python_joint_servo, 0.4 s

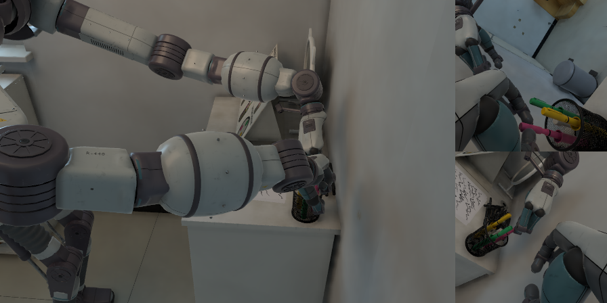R joints 96 56 -92 78 118 -31 -72, 866 -346 208, 43 -2 -90, 38 91 16, 10, tips 24 36 133, 26 80 135, 9 54 93. L joints 81 -2 -49 37 84 -64 -97, 904 -175 150, 36 -22 -91, 31 95 -11, 0, tips 23 -43 132, 27 -70 135, 9 -56 79. Torso joints 512. Base. Camera 612 -1067 864, 3 82 -57, 100 -5 -2
right.servo_j([1.675, 0.975, -1.611, 1.357, 2.062, -0.537, -1.261])
right.gripper.move(0.010)
right.move_thumb(0.024, 0.036, 0.133)
right.move_index(0.026, 0.080, 0.135)
right.move_middle(0.009, 0.054, 0.093)
left.servo_j([1.421, -0.033, -0.855, 0.644, 1.469, -1.109, -1.692])
left.gripper.move(0.000)
left.move_thumb(0.023, -0.043, 0.132)
left.move_index(0.027, -0.070, 0.135)
left.move_middle(0.009, -0.056, 0.079)
torso.move(0.512)
base.move(0.000, 0.000, 0.000)

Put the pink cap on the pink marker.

right.servo_j([1.676, 0.976, -1.612, 1.358, 2.061, -0.536, -1.259])
left.servo_j([1.419, -0.032, -0.856, 0.645, 1.467, -1.107, -1.693])
left.gripper.move(0.002)
left.move_thumb(0.023, -0.040, 0.132)
left.move_index(0.027, -0.073, 0.135)
left.move_middle(0.009, -0.055, 0.079)
